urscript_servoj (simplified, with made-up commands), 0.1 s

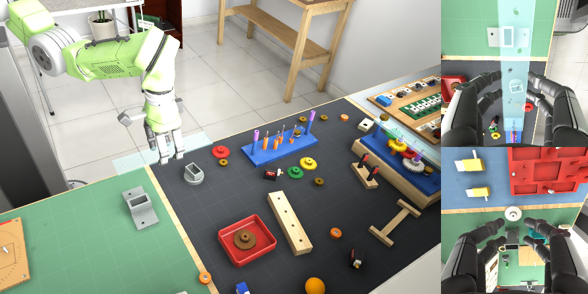R joints 19 7 40 61 66 -142 -139, 525 -306 123, 0 18 -98, -100 3 0, 32, tips 19 -24 147, 18 24 147, -18 23 146, -18 -23 146. L joints 30 -14 59 68 61 -149 30, 427 395 149, 0 0 -100, -100 1 0, 38, tips 19 27 146, 18 -27 146, -18 -27 145, -18 27 145. Torso joints 736. Base. Camera 954 215 688, -61 39 -69, 49 87 6
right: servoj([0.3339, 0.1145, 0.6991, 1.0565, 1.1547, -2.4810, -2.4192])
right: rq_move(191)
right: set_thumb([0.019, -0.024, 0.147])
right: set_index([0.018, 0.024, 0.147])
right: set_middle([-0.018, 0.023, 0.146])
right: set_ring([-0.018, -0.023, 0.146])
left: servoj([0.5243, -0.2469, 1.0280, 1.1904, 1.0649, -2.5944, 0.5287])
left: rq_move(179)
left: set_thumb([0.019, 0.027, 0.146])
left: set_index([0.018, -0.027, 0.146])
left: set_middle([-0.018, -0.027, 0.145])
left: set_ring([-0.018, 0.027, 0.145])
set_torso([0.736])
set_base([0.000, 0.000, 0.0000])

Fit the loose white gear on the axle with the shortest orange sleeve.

right: servoj([0.3177, 0.1411, 0.5894, 1.0541, 1.1109, -2.3428, -2.5118])
left: servoj([0.5239, -0.2473, 1.0293, 1.1899, 1.0655, -2.5954, 0.5299])
left: rq_move(209)
left: set_thumb([0.019, 0.004, 0.138])
left: set_index([0.018, 0.007, 0.131])
left: set_middle([-0.018, 0.007, 0.131])
left: set_ring([-0.018, -0.007, 0.130])
